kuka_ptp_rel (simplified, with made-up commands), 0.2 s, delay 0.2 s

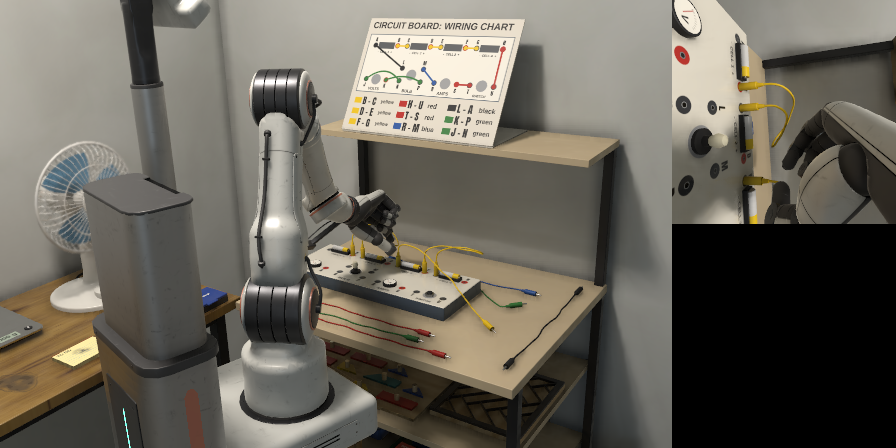R joints -42 13 126 -132 36 80, 600 308 845, 63 -35 -70, 60 78 16, 8, tips 25 46 155, 25 88 157, 9 62 105, -14 57 94, -31 55 85. Torso joints 380. Camera -537 -967 1519, 56 75 -34, 79 -61 -5

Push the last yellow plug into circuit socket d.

PTP_REL {A1 3.41, A2 -5.98, A3 2.13, A4 3.00, A5 -12.68, A6 -2.69}
GRIP(7.8)
